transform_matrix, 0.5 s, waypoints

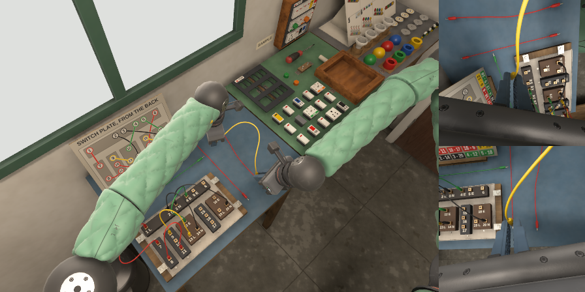R 606 -125 185, 55 8 -83, 14 -99 0, 7. L 782 -85 217, 0 -2 -100, -89 46 -1, 7. Base. Camera 394 245 1028, 38 -35 -86, -66 -75 2
right matrix: 0.823 0.142 0.550 0.606 0.120 -0.990 0.076 -0.125 0.555 0.003 -0.832 0.185; gripper: 0.007
left matrix: -0.465 -0.885 0.000 0.782 -0.885 0.465 -0.019 -0.085 0.017 -0.008 -1.000 0.217; gripper: 0.007
base: 0.000 0.000 0.000

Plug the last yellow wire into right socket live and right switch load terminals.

right matrix: 0.780 0.134 0.612 0.611 0.107 -0.991 0.080 -0.020 0.617 0.003 -0.787 0.180; gripper: 0.000
left matrix: -0.056 -0.998 -0.024 0.712 -0.888 0.060 -0.457 0.024 0.457 -0.004 -0.889 0.207; gripper: 0.000
base: 0.000 0.000 -0.001
